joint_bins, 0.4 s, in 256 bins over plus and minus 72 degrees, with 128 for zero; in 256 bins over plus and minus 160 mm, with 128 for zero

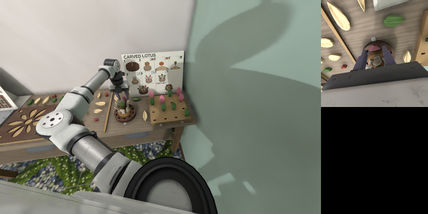R joints -75 92 89 80 87 95 158, 715 341 884, -6 -2 -100, 30 -96 0, 43. Torso joints 603. Base. Camera 247 13 1391, 64 10 -76, 16 -99 0

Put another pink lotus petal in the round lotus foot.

137 133 125 126 124 132 120 117 128 128 128 128
